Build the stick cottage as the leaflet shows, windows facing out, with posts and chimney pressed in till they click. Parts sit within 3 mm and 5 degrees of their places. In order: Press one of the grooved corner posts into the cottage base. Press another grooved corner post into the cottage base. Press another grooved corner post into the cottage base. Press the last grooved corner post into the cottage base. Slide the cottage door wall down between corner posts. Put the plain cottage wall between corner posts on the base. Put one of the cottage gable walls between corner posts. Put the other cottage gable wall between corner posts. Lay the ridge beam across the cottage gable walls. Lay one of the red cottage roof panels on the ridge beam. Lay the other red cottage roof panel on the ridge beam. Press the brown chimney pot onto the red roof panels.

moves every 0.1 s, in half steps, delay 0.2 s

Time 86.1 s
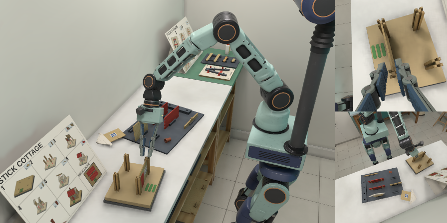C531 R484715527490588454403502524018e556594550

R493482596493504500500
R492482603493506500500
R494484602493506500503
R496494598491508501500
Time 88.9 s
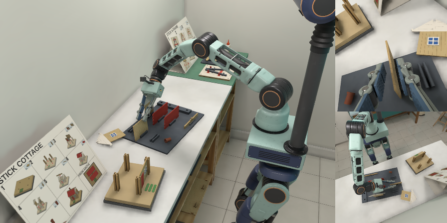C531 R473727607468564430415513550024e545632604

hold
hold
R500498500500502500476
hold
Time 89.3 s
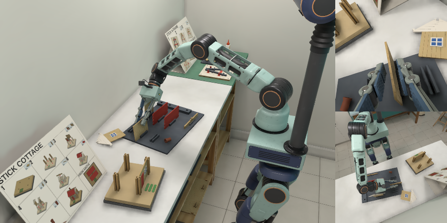C531 R472730604468564430415513550024e544633604

hold
hold
hold
hold
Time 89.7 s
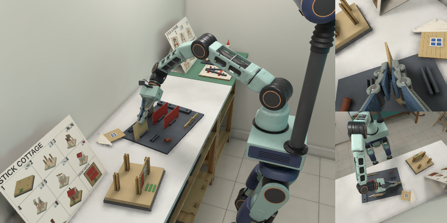C531 R472730604468564430415513551004e544633603

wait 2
R498484501
R496468498500498500500
R493464481500496500500
R487470456501492502500
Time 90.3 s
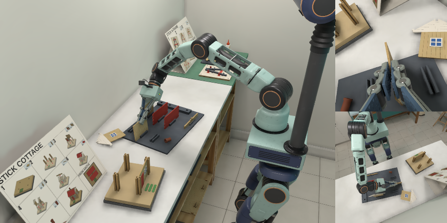C531 R472729604468563430415513551003e544632603

R480466433499490503500
R476456414500488504500
R476452407502486503500
R477448404502486503500
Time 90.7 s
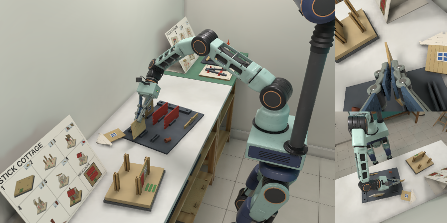C531 R468720593471563428412512546003e544624596

R480444405500488504500
R482442408500488504500e505458446
R485440406500488504500e506458445
R489444404500490504500e510460447
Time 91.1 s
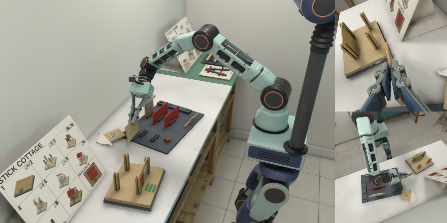C531 R465710575475563427408509539003e544617588

R492454402500490504500
R493466399502490503500
R491480393502492503500
R489496390499494503500
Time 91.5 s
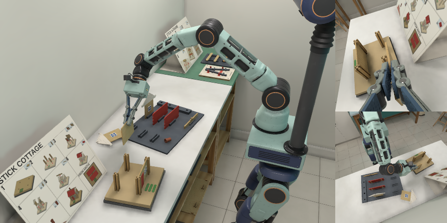C531 R462699555479563426405505531003e546608576

R488508392499494503500
R488516402502494503500
R489518425502496503500
R491518447
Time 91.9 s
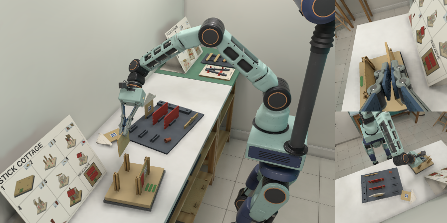C531 R461697531482563425403503526003e546605567

R494512475
hold
hold
R501498502500498500500
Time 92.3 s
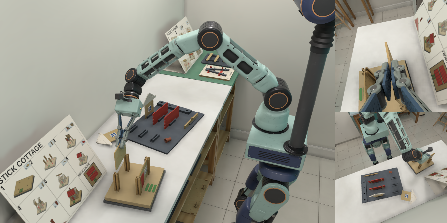C531 R459701519482564425403502524003e544606562

hold
R500500500500500500500
hold
R500502500
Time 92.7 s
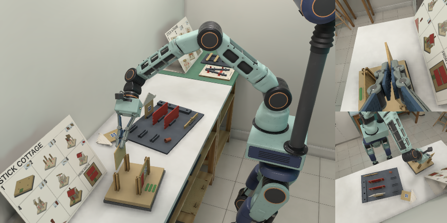C531 R459701519483564425403501523003e544607562

R498510501
R498518501
R500518500
R500518500501502502500
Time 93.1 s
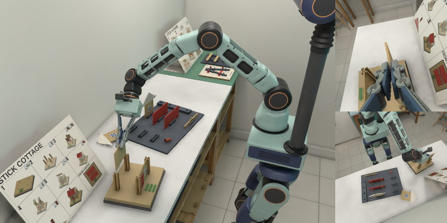C531 R459702519483564425403501524003e543608562

R500524500
R500534500
R500546500
R500554500
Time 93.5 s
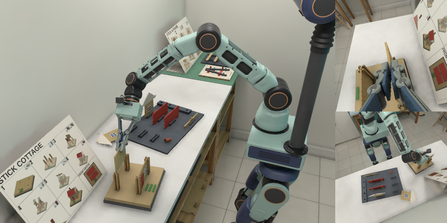C531 R459706519482564426403501524003e542609563

R500556500
R500554500
R500546500
R500536500
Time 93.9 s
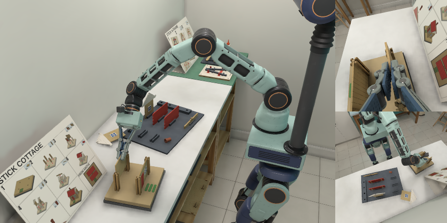C531 R459717519482564425403501524003e538614564

R500520500
R500506500
hold
hold
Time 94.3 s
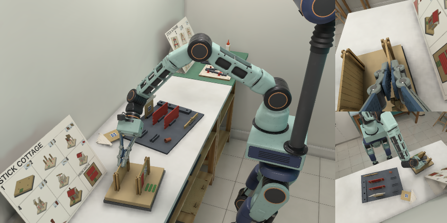C531 R459725519482564425403501524003e536619565

R500500500500500500512
hold
hold
hold
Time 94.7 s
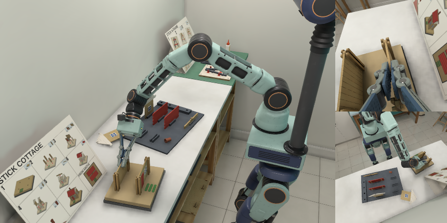C531 R459725519482564426403501525005e536619565

hold
hold
R506486517e503490498
R510470536e512480504
R513458548
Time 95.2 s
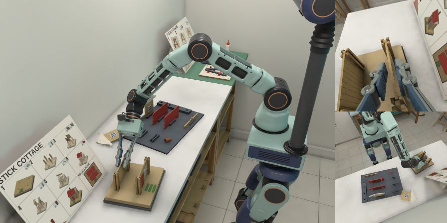C531 R459725519482564426403501524018e536618565

R514458550
R513460544
R509472534501498497500
R505484520
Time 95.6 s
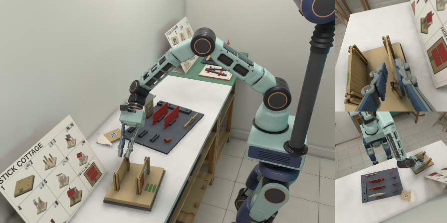C531 R461717528481564426403500525018e539613567

hold
hold
hold
hold
